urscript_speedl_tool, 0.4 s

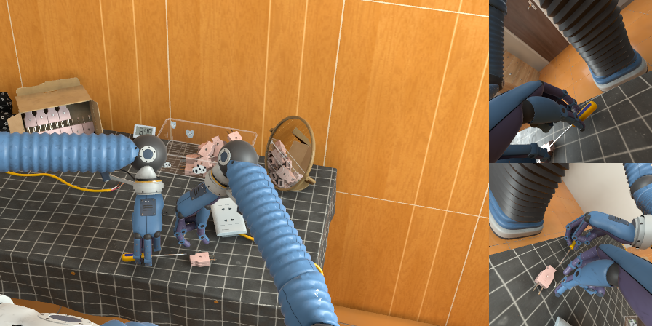R -67 1283 1275, 5 100 1, -99 5 -16, 12, tips 14 23 144, 17 68 145, -1 33 79, -13 31 70. L -186 1292 1234, -1 100 0, -10 0 100, 11, tips 15 -28 145, 25 -55 143, 6 -52 143, -9 -36 58. Camera 1936, 2 64 77, 100 -3 0

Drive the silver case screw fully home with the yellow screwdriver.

speedl(in_tool([0.001, 0.001, 0.003, -0.01, 0.00, -0.09]), a=5) # right
rq_move(232) # right
set_thumb([0.002, 0.007, 0.000]) # right
set_index([-0.004, -0.002, -0.001]) # right
set_middle([0.003, 0.000, 0.000]) # right
set_ring([0.002, 0.000, 0.000]) # right
speedl(in_tool([0.003, -0.004, 0.000, 0.00, 0.00, 0.00]), a=5) # left
rq_move(254) # left
set_thumb([0.003, 0.000, 0.000]) # left
set_index([0.000, 0.000, 0.000]) # left
set_middle([0.000, 0.000, 0.000]) # left
set_ring([0.000, 0.000, 0.000]) # left
